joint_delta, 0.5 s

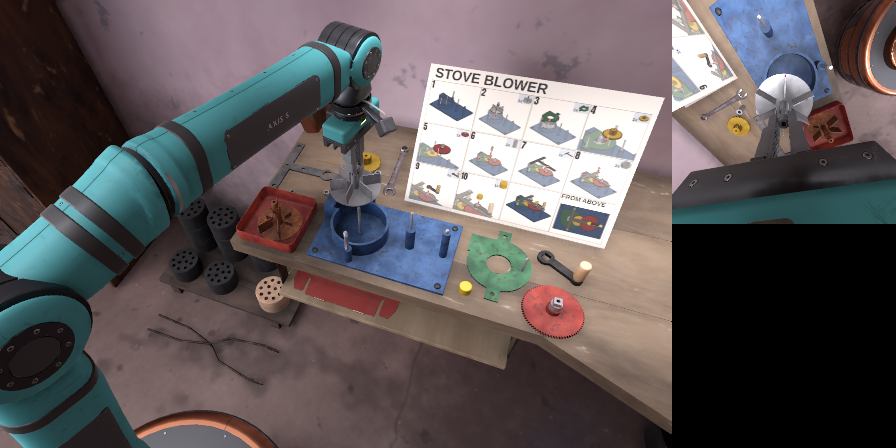R joints -2 6 90 0 84 -91, 722 22 990, 0 1 -100, -100 -5 0, 13. Camera 235 -382 1583, 45 44 -77, 63 -78 -7

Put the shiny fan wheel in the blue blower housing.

R520482532497491490495
